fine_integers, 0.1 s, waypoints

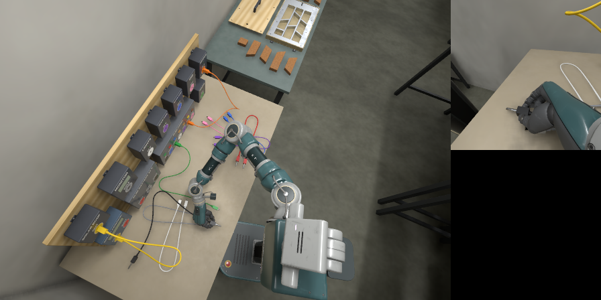R 299 -86 16, -60 14 -78, 22 98 0, 2, tips 15 35 124, 16 59 125, 6 44 63, -10 42 56, -22 41 51. Base. Camera 318 34 1211, -2 -40 -91, -98 -16 9
29947,-8649,1630,-2749,-24599,-963,233,1468,3460,12374,1613,5944,12518,650,4443,6310,-1032,4199,5613,-2174,4114,5107,0,0,0

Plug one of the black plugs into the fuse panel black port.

29272,-10781,5630,-993,-24704,-369,0,2051,7365,10280,2370,2108,10210,648,4489,6287,-1054,4218,5576,-2140,4145,5083,-20,-22,4
